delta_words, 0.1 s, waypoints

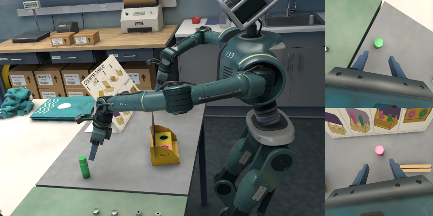R -94 666 1552, -42 91 1, 2 0 100, 59. L -329 674 1040, -41 91 -3, -7 0 100, 59. Base. Camera 781, -4 44 90, 100 9 0

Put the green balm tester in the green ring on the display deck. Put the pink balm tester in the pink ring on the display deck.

R down 2 away 8 cw 2 open 1 L near 1 tipaway 0 B501500500
